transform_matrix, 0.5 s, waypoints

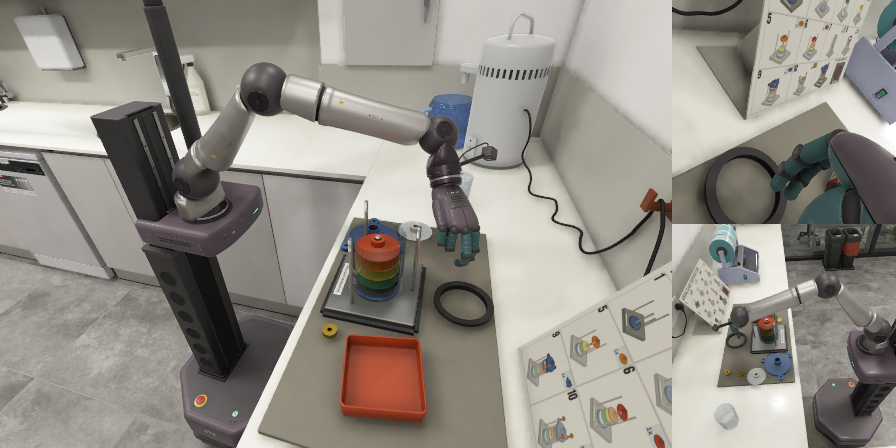R 728 -55 117, 2 -2 -100, 48 -88 2, 31, tips 15 24 124, 24 70 126, 6 70 126, -10 40 63, -21 39 58. Base. Camera 689 -626 567, -29 76 -57, 94 33 -5
matrix: 0.876 0.483 0.015 0.728 0.483 -0.875 -0.020 -0.055 0.004 0.025 -1.000 0.117; gripper: 0.031; thumb: 0.015 0.024 0.124; index: 0.024 0.070 0.126; middle: 0.006 0.070 0.126; ring: -0.010 0.040 0.063; little: -0.021 0.039 0.058
base: 0.000 0.000 0.000

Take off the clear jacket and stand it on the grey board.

matrix: 0.781 0.624 0.018 0.685 0.624 -0.781 -0.017 -0.069 0.003 0.025 -1.000 0.241; gripper: 0.030; thumb: 0.015 0.024 0.125; ring: -0.010 0.040 0.065; little: -0.021 0.039 0.059
